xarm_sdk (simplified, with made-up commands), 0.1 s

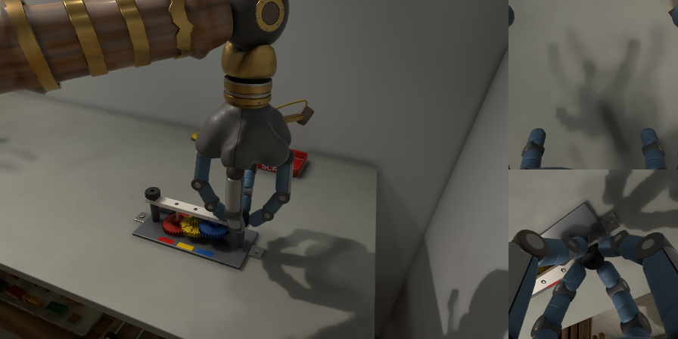R 500 -666 74, 0 0 -100, -98 -18 0, 22, tips 0 -22 179, 21 0 179, 0 20 179, -26 0 178. L 516 76 134, -13 -71 -69, -94 -12 31, 195, tips 0 110 179, 110 0 179, 0 -110 179, -110 0 179. Base. Camera 142 -796 374, 82 26 -50, 34 -94 6
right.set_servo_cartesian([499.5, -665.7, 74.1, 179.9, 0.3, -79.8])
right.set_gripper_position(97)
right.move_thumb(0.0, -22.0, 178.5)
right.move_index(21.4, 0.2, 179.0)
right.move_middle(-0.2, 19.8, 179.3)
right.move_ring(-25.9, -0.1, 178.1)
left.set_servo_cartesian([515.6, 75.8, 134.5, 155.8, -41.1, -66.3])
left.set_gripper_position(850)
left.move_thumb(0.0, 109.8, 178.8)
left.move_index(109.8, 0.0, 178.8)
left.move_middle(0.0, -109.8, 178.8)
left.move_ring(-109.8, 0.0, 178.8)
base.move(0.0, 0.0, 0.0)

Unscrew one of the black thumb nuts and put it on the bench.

right.set_servo_cartesian([500.1, -665.8, 74.1, 180.4, 0.4, -58.0])
right.set_gripper_position(16)
right.move_thumb(0.0, -3.2, 168.5)
right.move_index(-6.1, -0.2, 162.6)
right.move_middle(0.2, -6.7, 162.2)
right.move_ring(-0.7, -0.1, 164.2)
left.set_servo_cartesian([515.5, 75.6, 134.6, 155.9, -41.1, -66.4])
base.move(-0.1, -0.1, 0.0)
